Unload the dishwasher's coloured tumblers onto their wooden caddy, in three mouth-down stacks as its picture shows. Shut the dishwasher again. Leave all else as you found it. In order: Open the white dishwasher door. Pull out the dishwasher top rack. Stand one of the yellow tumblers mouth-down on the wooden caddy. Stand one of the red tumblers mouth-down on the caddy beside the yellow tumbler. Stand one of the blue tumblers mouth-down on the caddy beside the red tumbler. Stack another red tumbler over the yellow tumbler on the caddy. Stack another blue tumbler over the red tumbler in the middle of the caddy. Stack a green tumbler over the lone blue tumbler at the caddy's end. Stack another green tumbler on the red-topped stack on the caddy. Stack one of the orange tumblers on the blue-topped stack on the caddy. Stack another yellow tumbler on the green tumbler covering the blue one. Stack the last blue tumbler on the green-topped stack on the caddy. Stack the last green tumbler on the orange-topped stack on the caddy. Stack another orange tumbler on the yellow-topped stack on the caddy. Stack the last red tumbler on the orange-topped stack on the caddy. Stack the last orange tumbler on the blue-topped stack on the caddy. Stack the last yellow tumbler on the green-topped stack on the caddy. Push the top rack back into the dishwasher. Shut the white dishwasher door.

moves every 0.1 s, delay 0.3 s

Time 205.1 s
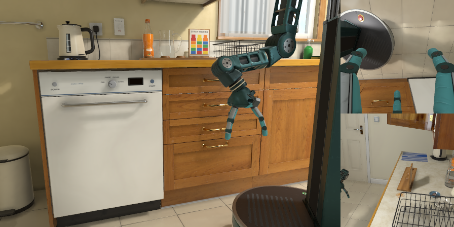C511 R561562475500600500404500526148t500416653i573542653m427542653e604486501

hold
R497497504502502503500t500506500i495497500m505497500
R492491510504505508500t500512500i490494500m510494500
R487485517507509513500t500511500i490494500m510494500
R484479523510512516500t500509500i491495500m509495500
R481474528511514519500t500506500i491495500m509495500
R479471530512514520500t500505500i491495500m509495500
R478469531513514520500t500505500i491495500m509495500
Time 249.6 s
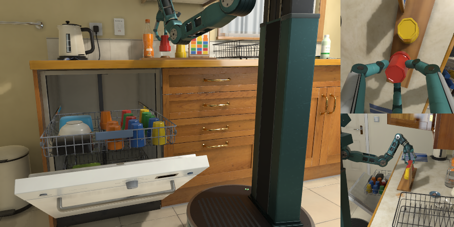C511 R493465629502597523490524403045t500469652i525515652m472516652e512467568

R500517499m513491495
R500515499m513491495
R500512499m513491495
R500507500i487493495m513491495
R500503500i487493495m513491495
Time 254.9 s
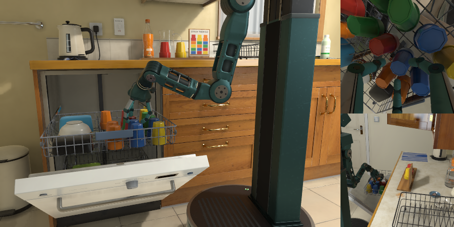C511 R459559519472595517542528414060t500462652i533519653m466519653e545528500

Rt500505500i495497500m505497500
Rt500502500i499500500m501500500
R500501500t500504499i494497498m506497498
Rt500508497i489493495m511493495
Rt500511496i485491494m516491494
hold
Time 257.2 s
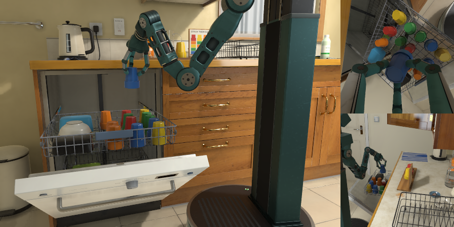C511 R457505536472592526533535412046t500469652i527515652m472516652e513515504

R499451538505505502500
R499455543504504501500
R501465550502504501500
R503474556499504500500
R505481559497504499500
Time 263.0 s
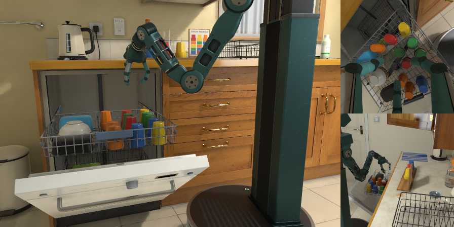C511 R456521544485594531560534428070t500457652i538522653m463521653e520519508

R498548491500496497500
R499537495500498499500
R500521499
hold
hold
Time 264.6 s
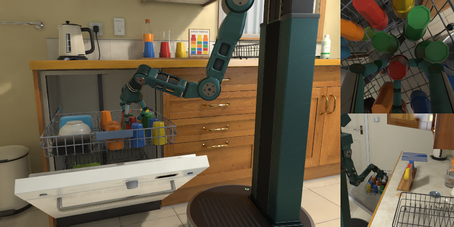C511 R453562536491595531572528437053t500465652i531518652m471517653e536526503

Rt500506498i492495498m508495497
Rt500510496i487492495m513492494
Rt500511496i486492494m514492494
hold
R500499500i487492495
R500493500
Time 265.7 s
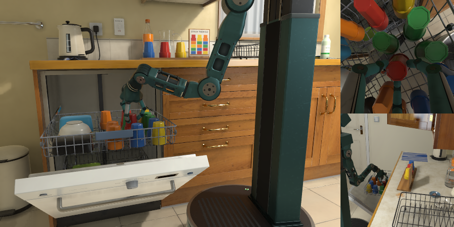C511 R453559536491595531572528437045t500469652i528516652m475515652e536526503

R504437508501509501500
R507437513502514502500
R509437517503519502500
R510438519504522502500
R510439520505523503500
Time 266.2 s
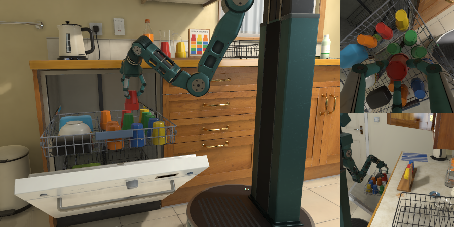C511 R455530539492594533566530431045t500469652i528516652m475515652e525522504

R511439520506524505500
R512439521508524506500
R513440523508523506500
R514442527508523506500
R515447532507522506500
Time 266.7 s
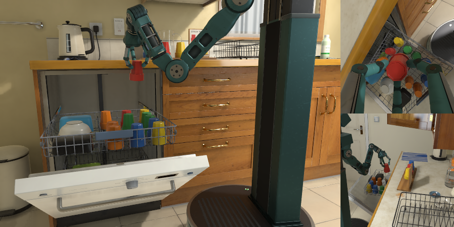C511 R461497549500591542531540414045t500469652i528516652m475515652e505508506

R517456541505520505500
R520465550502518504500
R522471555501515504500
R524474555501512504500
R527475554500510504500
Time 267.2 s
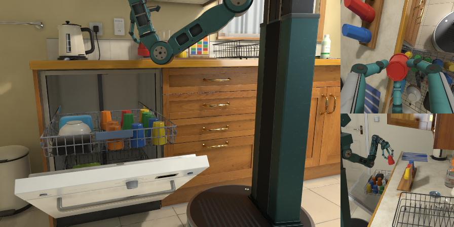C511 R468472564508586550495551414045t500469652i528516652m475515652e491491515

R529475552500510504500
R531475552500509504500
R533475551500507503500
R533476551498505501500
R534478552496505499500
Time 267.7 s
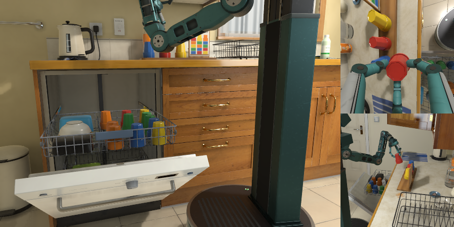C511 R484456595514587547470549418045t500469652i528516652m475515652e491477539

R534481552492505496500i488491495m512493495
R534483550489504494500i488491495
R532488544487503494500i488491495
R529496535486502495500i488491495
R521510523490501497500i488491495
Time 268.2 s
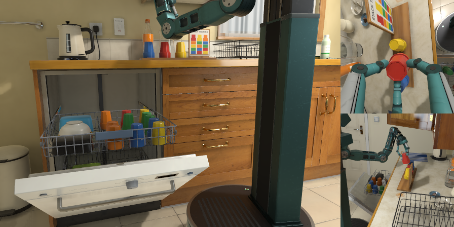C511 R503445622520591537463542417045t500469652i528516652m475515652e503462562

R511520511495500499500i488491495
R503517504498500499500i488491495
Ri488491495
Ri488491495
R500500499i488491495
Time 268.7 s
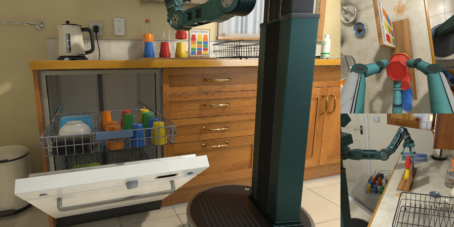C511 R515448635527595519462528412045t500469652i528516652m475515652e515450574

R500500499500500501500i488491495
R500497499498500504500i488491495
R501495499497500506500i488491495
R502504499498500505500i488491495
R501516499499500503500i488491495
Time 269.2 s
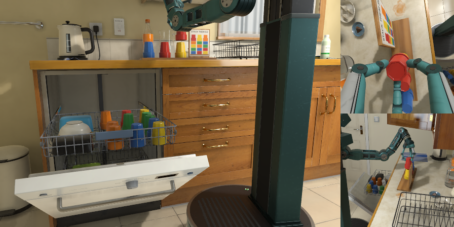C511 R515449635526595518462528412045t500469652i528516652m475515652e515451574

R500524499i488491495
R499525500i488491495
R500524500i488491495
R500522500i488491495
R500517500i488491495
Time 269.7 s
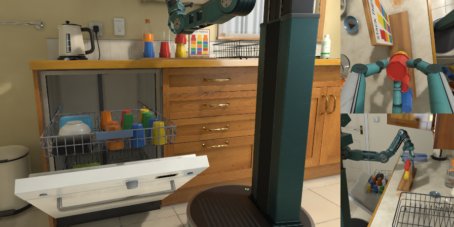C511 R515455634520597516460523411045t500469652i528516652m475515652e517455575

R500512500i488491495
R500506499i488491495
Ri488490495
Ri488490495
Ri488490495
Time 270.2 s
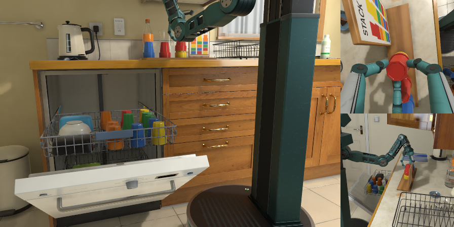C511 R515465634520597516460523411045t500469652i528516652m475515652e518463574

R500500500t500508498i491493497m509495497
R500499500t500503499i497497499m503498499
Rt500499500i501500500m499500500
R500498500t500499500m499501500
R500497500t500498500i501501500m498501500
R500488500t500498500i502501500m498501500
R499479499t500494500i505503500m494503500
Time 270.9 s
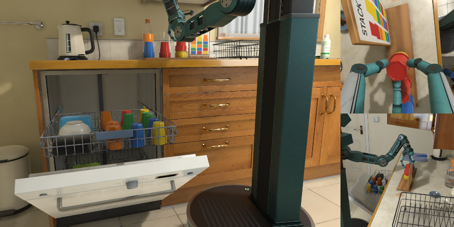C511 R515464634520597516460523411048t500467652i529517652m474515652e518464574

R495474496503498500500t500491500i508505500m490506500
R489477492506497499500i506504500
R480491481510495499500
R474506470512494501500t500498500
R471520459512493503500
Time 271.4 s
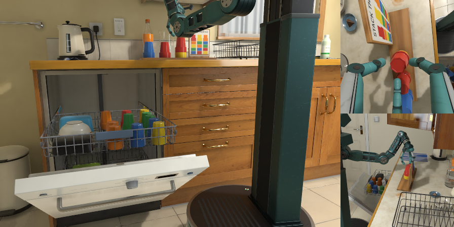C511 R514456633520596519461525411063t500460652i535520652m466520653e517458574

R472527452510493504500
R474532448508492505500
R477533447507491505500
R480534445505491504500
R483533444503490504500
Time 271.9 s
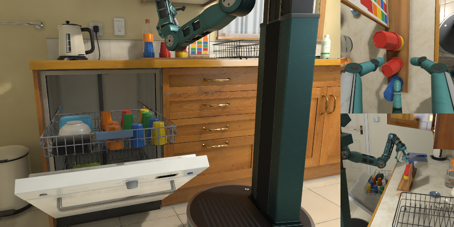C511 R499462615512591540470542414070t500457652i537521652m462522653e506475560

R485532443502489503500
R487532443501487501500
R489533444500486499500
R490535445499485498500
R491540448497483496500
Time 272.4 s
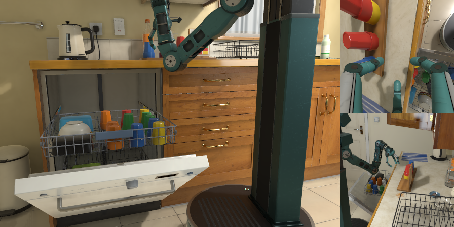C511 R490478589499587549482548414070t500457652i537521652m462522653e504499536

R492544453494482494500
R493547457492481493500
R494549459491480493500
R495550459491479493500
R497550458490479493500
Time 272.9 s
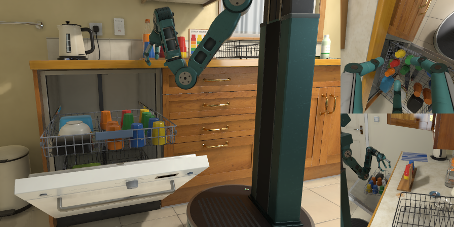C511 R483500559489590543513544411070t500457652i537521652m462522653e516515514

R498550459490479493500
R499551461490479494500
R500552465491481495500
R500552470492484496500
R500547480494490498500
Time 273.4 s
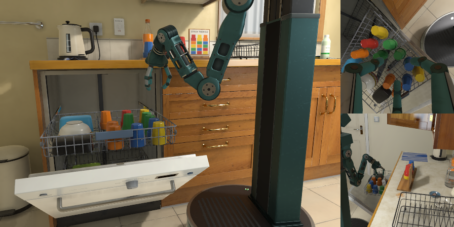C511 R481524539488596525548527416070t500457652i537521652m462522653e536526505

R500538491
R500522497499499500500
hold
hold
hold
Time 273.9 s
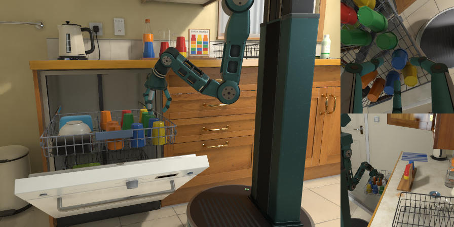C511 R481551525490599511567514428070t500457652i537521652m462522653e554529503

hold
R500507501t500503500i498499500m502499500
R499515501t500505500i496498500m504497500
R499521501499500500500
R500521500t500505500i496498500m504497500
R500519500t500505500i496498500m505497500
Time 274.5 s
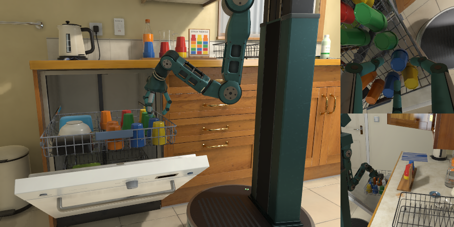C511 R481553525491599511568514428068t500458652i537521652m463521653e556529502

R500514500t500505500i496498500
R500507500t500505500i496498500m505497500
Rt500505500i496498500m505497500
Rt500505500i496498500
Rt500505500i496498500m505497500
